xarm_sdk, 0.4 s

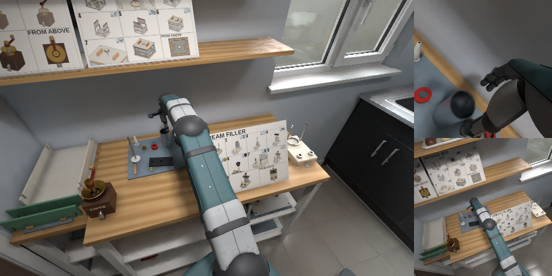R 813 -175 162, 0 0 -100, 97 -24 0, 75, tips 15 2 125, 21 92 126, 4 92 125. Base. Head -36 42. Camera 8 124 805, 61 -44 -67, -58 -81 0
arm.set_servo_cartesian([813.1, -175.2, 162.3, -179.9, 0.1, 75.9])
arm.set_gripper_position(667)
arm.move_thumb(15.1, 1.8, 124.7)
arm.move_index(21.1, 92.3, 125.8)
arm.move_middle(4.1, 91.9, 125.3)
base.move(0.0, 0.0, 0.0)
head.move(-35.7, 41.7)

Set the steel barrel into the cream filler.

arm.set_servo_cartesian([817.9, -164.0, 130.8, -179.9, 0.1, 76.4])
arm.set_gripper_position(611)
arm.move_thumb(15.1, 4.8, 124.7)
arm.move_index(21.1, 89.3, 125.8)
arm.move_middle(4.1, 87.9, 125.3)
